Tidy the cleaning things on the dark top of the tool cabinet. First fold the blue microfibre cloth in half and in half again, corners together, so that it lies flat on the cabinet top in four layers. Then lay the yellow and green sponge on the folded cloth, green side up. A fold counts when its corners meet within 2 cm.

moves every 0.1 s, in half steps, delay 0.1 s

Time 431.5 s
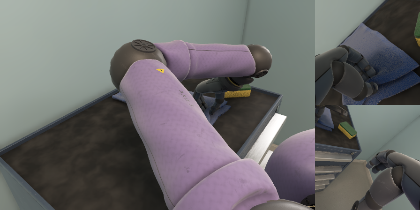C532 R611561357501600500488500599083t517489604i526592607m507592607e688526348 L534596399496600503582505442009t517474606i526449606m507449606e492541342

L496498502t500495500i500505500m500505500
L494498500t500494500i500505500m500505500
Lt500498500i500505500m500505500e503494500
L498498499i500506500m500506500
Li500506500m500501500
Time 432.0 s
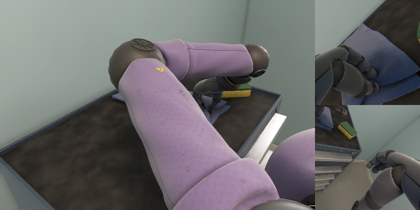C532 R611561357501600500488500599083t517489604i526592607m507592607e688526348 L533595400496600503582505442006t518475607i526453607m507453607e492540342

Lt499491498i500503499m500502499
Lt499485497i500506497m500504498
Lt500481495i500509495m500505497
Lt500482494i500510495m500506497
Lt500482494
L500496497
L498484496
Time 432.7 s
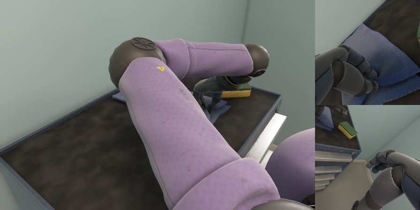C532 R611561357501600500488500599083t517489604i526592607m507592607e688526348 L533596400496600503582505442002t519472607i526455607m507455607e492540342

L498470493
L498464490
L497468485
L497478476
L498488472
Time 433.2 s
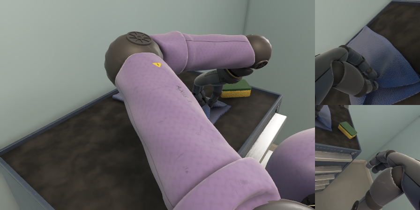C532 R611561357501600500488500599083t517489604i526592607m507592607e689526348 L532589397496600503582505442002t519472607i526455607m507455607e490536340

L500494482
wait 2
L500498497
hold
L501504498
L504516501
